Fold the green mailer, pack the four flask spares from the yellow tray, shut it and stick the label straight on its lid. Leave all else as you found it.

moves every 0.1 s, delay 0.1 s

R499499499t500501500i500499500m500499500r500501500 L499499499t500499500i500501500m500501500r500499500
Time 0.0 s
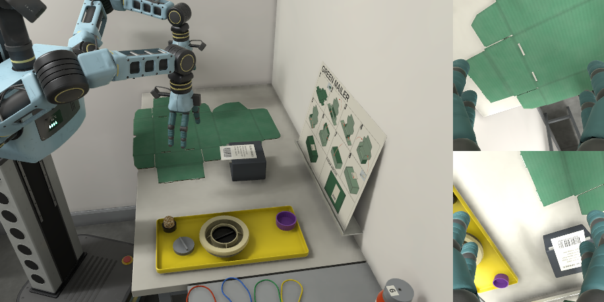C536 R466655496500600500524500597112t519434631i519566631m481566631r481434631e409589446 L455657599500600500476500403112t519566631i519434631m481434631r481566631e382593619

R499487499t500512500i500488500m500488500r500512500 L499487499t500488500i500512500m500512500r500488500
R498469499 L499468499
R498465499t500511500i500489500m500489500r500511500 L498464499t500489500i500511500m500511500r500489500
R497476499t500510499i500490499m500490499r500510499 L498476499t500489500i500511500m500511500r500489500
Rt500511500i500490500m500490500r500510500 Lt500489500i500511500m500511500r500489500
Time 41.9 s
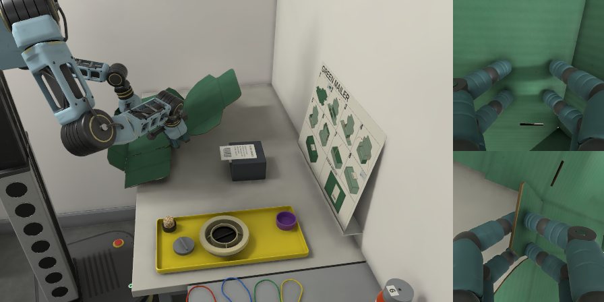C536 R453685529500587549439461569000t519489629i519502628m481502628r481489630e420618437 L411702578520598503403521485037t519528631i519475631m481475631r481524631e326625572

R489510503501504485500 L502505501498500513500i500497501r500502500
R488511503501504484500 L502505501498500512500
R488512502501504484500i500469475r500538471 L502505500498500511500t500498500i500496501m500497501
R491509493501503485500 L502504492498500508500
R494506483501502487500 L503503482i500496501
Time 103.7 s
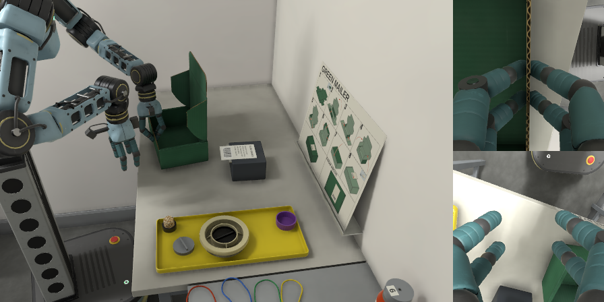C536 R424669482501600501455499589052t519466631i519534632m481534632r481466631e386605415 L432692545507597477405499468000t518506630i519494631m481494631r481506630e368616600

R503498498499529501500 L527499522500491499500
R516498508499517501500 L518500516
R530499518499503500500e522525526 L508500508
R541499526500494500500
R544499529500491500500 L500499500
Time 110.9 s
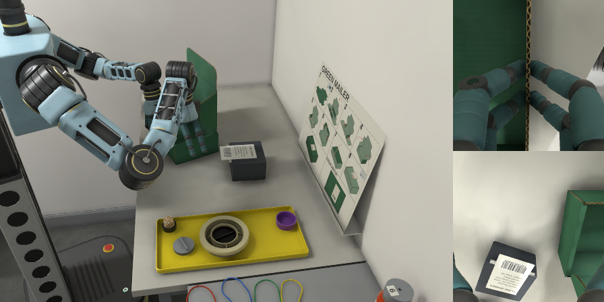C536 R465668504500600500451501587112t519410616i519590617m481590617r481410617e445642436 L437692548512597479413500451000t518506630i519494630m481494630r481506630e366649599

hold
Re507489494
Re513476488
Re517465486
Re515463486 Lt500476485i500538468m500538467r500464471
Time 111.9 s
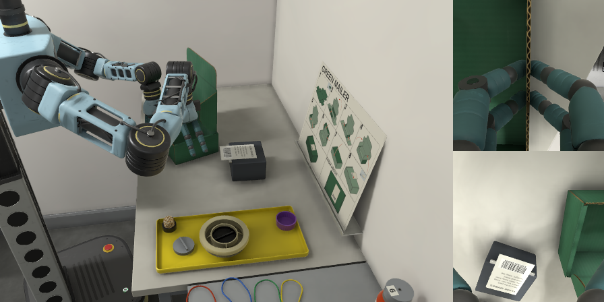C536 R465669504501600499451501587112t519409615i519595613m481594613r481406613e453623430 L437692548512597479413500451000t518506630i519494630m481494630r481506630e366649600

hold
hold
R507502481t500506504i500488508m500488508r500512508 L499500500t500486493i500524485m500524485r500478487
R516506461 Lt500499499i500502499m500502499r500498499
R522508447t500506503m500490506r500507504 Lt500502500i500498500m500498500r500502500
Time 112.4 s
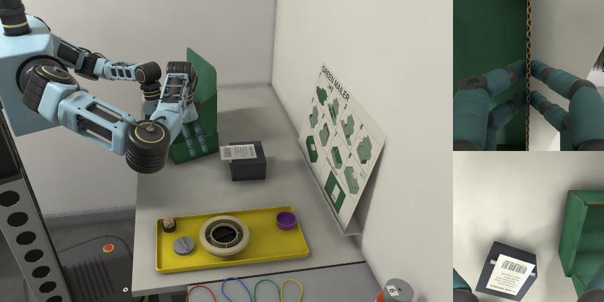C536 R466669503500600499451501587112t519410616i519593615m481593615r481407614e453622428 L437692548512597479413500451000t518506630i519494630m481494630r481506630e366649600

R523508443t500505503i500497501m500498501r500504502 Lt500503500i500496500m500496500r500504500
R523508444500501500500i500498501m500499501r500503502 Lt500508500i500492500m500492500r500508500
R522508445t500509505i500487507m500487507r500515508 L499497501t500509500i500491500m500491500r500510500
R523508445t500503502i500496502m500496502r500505503 L499485500t500507500i500493500m500493500r500507500
R522508445t500499499i500501499m500501499r500498499 L499472499m500497500
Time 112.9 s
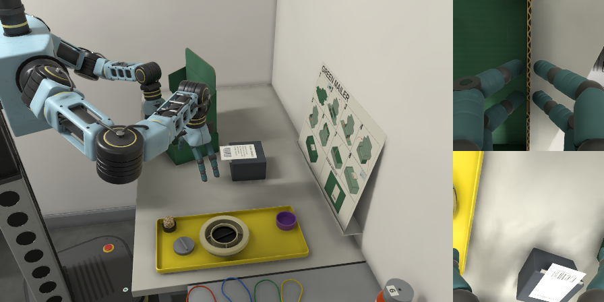C536 R476673478500600500451500587112t519419622i519581622m481582622r481419622e442613410 L437692547512597479413500451012t518514631i519486631m481486631r481514630e366649600

R523508444 L499462499500501500500i500499500
R523509444 L498461500501504500500t500507500i500493500m500493500r500507500
R522512445 L494472509503517498500t500514500i500485500m500485500r500515500
R521515447r500499499 L489485518506532495500
R521520449 L485494525507543493500m500490500r500509500
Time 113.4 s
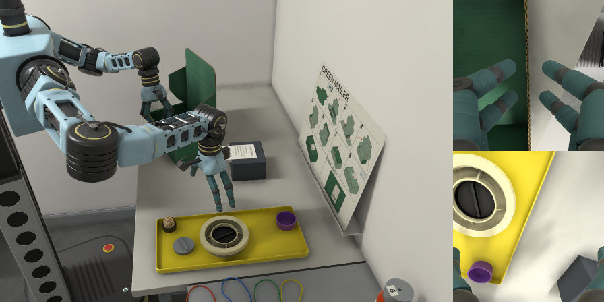C536 R487677453499600501451499587112t519418621i519582621m481582621r481418621e434604401 L436678548512597479410502457030t518523631i519478631m481478631r481523631e369645601

R519522453 L484497527508547493500t500503500
R513517468 L484498527508548493500
R505508484 L484498526508548494500
L484497526508548494500
L483497527508548493500
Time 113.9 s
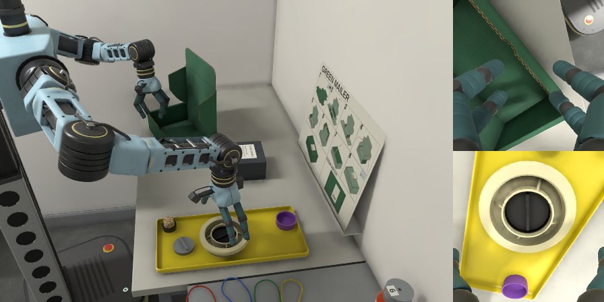C536 R495685436499600500451499587112t519418621i519582621m481582621r481418621e432603400 L430676559509598484404513526047t518531631i519468631m481468631r481531631e363639611

L484498526508548493500
L485498525508548494500
L487498524508548494500
L489498524507548494500
L490499524507548495500
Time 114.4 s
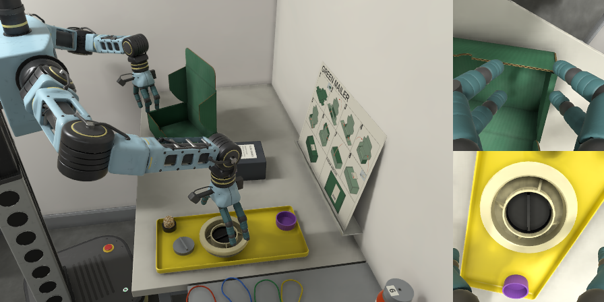C536 R495685435500600500451500587112t519418621i519582621m481582621r481418621e432603400 L424675571509599489450514585047t518531631i519468631m481468631r481531631e355632618

L491500524507549496500
L492500523507549496500
L492499523507549496500
L492499522507548496500
L493499523507548495500
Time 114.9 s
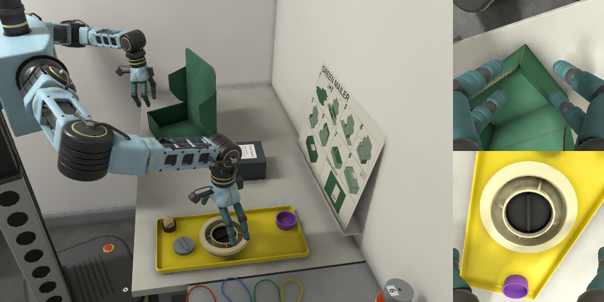C536 R495685436500600500451500587112t519418621i519582621m481582621r481418621e432603400 L420675581509599492523506597047t518531631i519468631m481468631r481531631e348627623

L494500525507548495500
L498500527506547496500
L512500533505537497500
L524499537504525498500
L522499528502513498500
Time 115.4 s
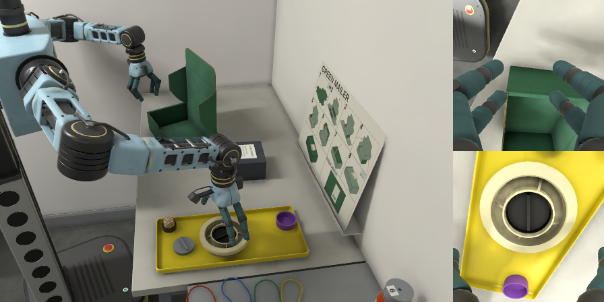C536 R495685436500600500451500587112t519418621i519582621m481582621r481418621e432603400 L419675593511599494581495558047t518531631i519468631m481468631r481531631e342623625

L512499514501506499500
hold
L499499500
hold
R499502500t500498499i500502499m500501499r500499499
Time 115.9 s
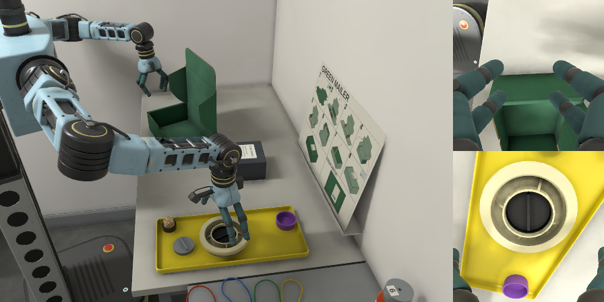C536 R495685436500600500451500587112t519418621i519582621m481582621r481418621e432603400 L425675600511599494588493548047t518531631i519468631m481468631r481531631e346623625

R500512500500499500500
R500524499
R499530499
R499529499500499500500
R499524500
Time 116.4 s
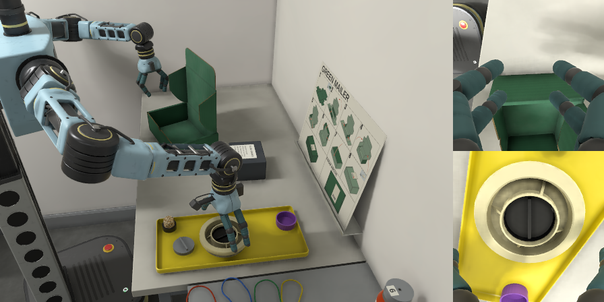C536 R495692435499600500451500587112t519416620i519583620m481583620r481417620e434606401 L425675600511599494587493548047t518531631i519468631m481468631r481531631e345623625

R499520500
R498512500
hold
hold
Rt500506505i500494504m500494504r500507505
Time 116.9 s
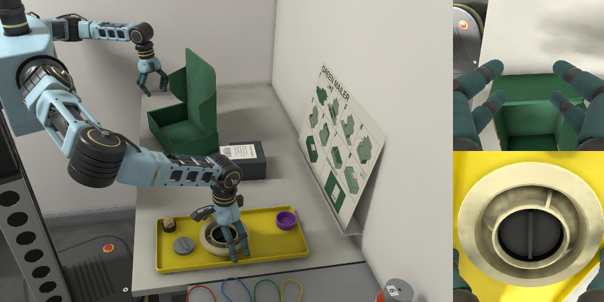C536 R495700435500600500450500587112t519416620i519584620m481583620r481417620e435609403 L425675600511599494587493548047t518531631i519468631m481468631r481531631e345623625

Rt500512508i500488508m500488508r500513508
Rr500512508
Rt500512507i500487508m500486508r500512507
Rt500515506i500499501m500499501r500499500
R499501501t500505502i500495502m500495502r500505502
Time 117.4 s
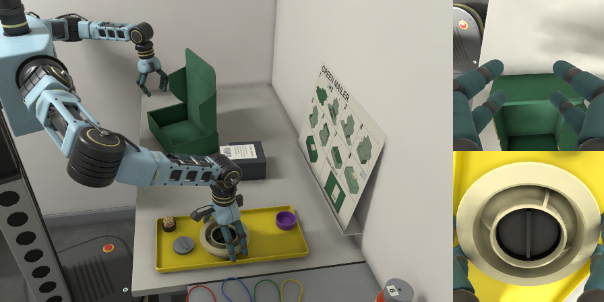C536 R495700435500600500450500587112t519424626i519574627m481574627r481426627e435609403 L425675600511599494587493548047t518531631i519468631m481468631r481531631e345623625

Rt500509503i500486505m500486505r500513505
Rt500512505i500476508m500476508r500521507
R499499500t499515506i500475508m500475508r500523507
R499491500t499515506i500477507m500477507r500524507
R499480500i500478507m500478507r500523507
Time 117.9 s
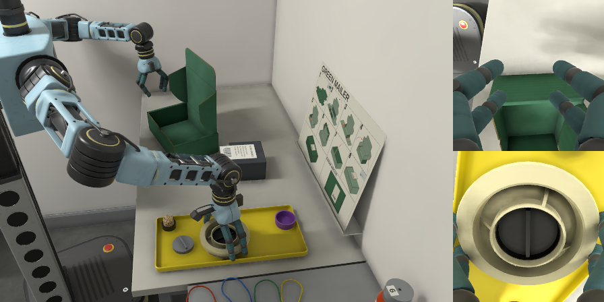C536 R495699435500600500450500587112t519426627i519572628m481572627r481427627e435609403 L425675600511599494587493548047t518531631i519468631m481468631r481531631e346623625

R499471500r500522507
R498469500
R499478501
hold
R499497500
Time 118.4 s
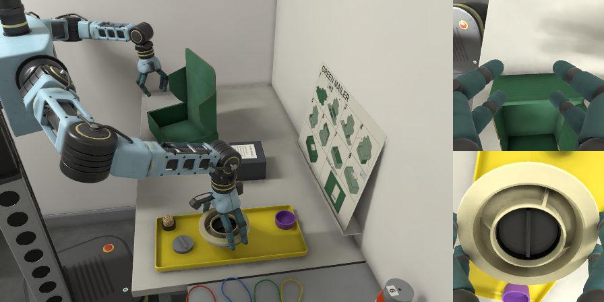C536 R495689435500600500450500587112t519427627i519572628m481572627r481428627e433605401 L425675600511599494587493548047t518531631i519468631m481468631r481531631e345623625

R499499500
hold
R498495502
R494479511
R490462524
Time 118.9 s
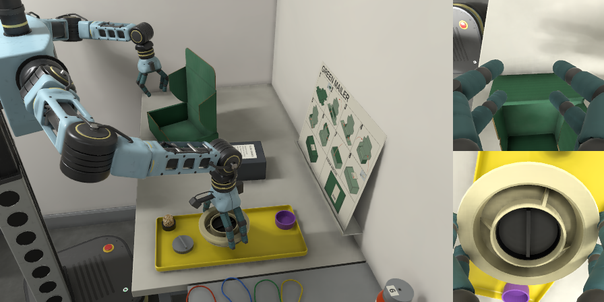C536 R495688436500600500450500587112t519427627i519572628m481572627r481428627e433605401 L425675600511599494587493548047t518531631i519468631m481468631r481531631e345623625

R484460539
R479470551
R476483559
R476492562
R475496564
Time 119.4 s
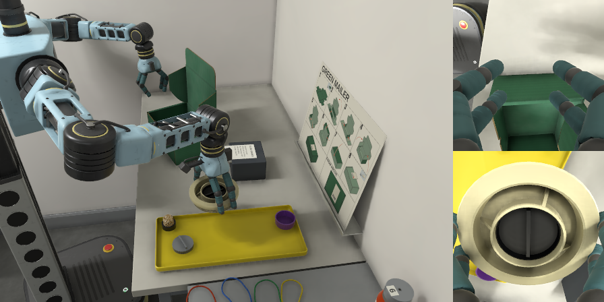C536 R487675455500600499450501587112t519427627i519572628m481572627r481428627e434604401 L425675600511599494587493548047t518531631i519468631m481468631r481531631e346623625

R475498564e525523524
R474498563 Le501497501
R474498563
R474498563
R474498563r500523507
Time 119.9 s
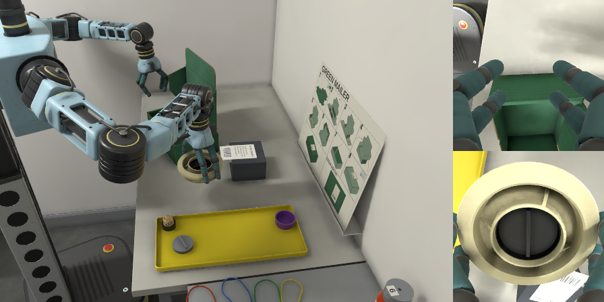C536 R476675484500600499450501587112t519427627i519572628m481572627r481428627e444615412 L425675600511599494587493548047t518531631i519468631m481468631r481531631e346622625

R472498562
R470498560
R465498558
R463498556
R465498557
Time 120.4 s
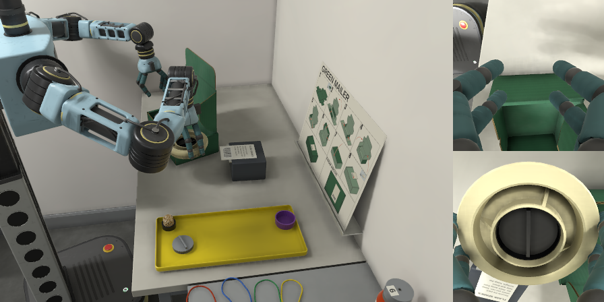C536 R463674511500600499450501587112t519427627i519572628m481572627r481428627e454625433 L425675600511599494587493548047t518531631i519468631m481468631r481531631e346622625

R470499559
R479499562
R487499564
R492499563
R495499559
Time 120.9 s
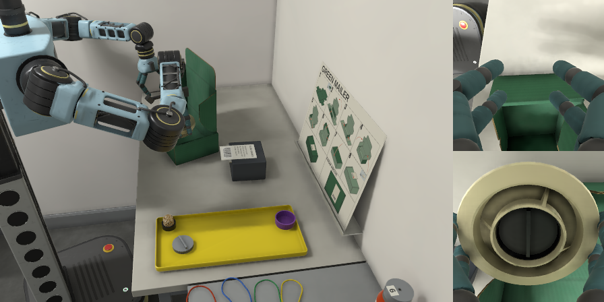C536 R452674539500600499450501587112t519427627i519572628m481572627r481428627e456631461 L425675600511599494587493548047t518531631i519468631m481468631r481531631e346622625

R498500551
R500501544
R502502539
R502504535
R503511525
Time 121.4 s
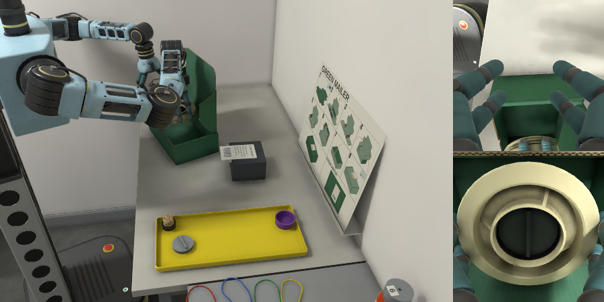C536 R451674561499600499450501587112t519427627i519572628m481572627r481428627e452628484 L425675601511599494587493548047t518531631i519468631m481468631r481531631e345622625

R502521514
R502532504e494508504
R501539499i500479507r500524507e494512500
R500544497e493514499
R499545497
